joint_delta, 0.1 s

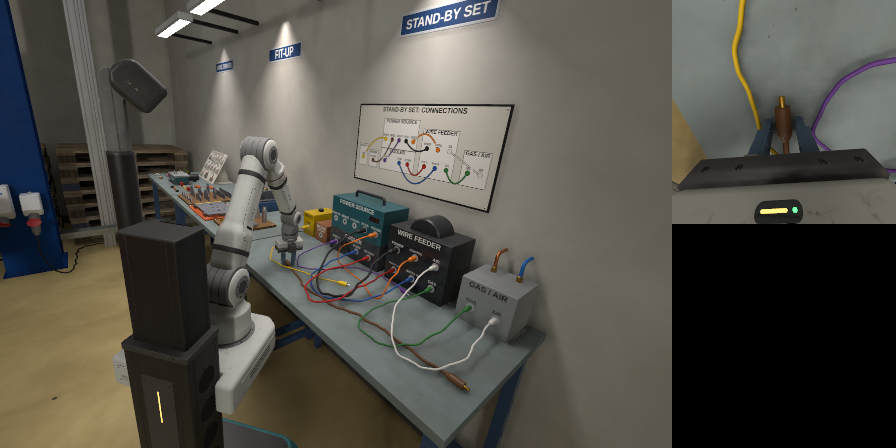R joints 3 24 119 7 33 -50, 524 -13 13, 7 6 -100, 66 -75 0, 31. Torso joints 439. Base. Camera -637 -457 616, 93 19 -31, 23 -97 7

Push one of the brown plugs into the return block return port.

R530483543671431318500 B500500500
